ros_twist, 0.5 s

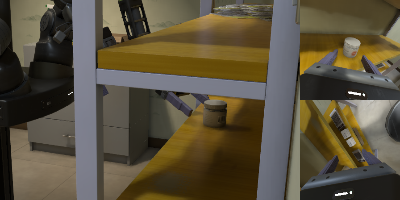R 445 -191 134, 50 1 -87, -82 32 -47, 90. L 631 17 37, 80 -47 -37, -51 -86 0, 90. Camera 897 -1267 404, -30 92 -26, 95 32 2

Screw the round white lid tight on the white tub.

right_twist: {linear: {x: -0.001, y: 0.000, z: 0.000}, angular: {x: 0.00, y: 0.00, z: 0.00}}
right_gripper: {position: 0.090}
left_twist: {linear: {x: -0.140, y: 0.083, z: 0.040}, angular: {x: 0.11, y: 0.18, z: 0.00}}
left_gripper: {position: 0.090}
